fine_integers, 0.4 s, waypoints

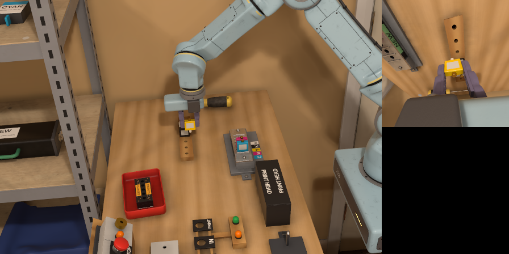R 571 -144 941, 0 0 -100, 100 0 0, 28. Base. Camera 592 1047 1755, -1 -82 -57, -100 5 -7
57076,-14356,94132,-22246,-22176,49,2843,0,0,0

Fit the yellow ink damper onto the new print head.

48796,-10985,94498,-22255,-22185,53,92,6,7,0
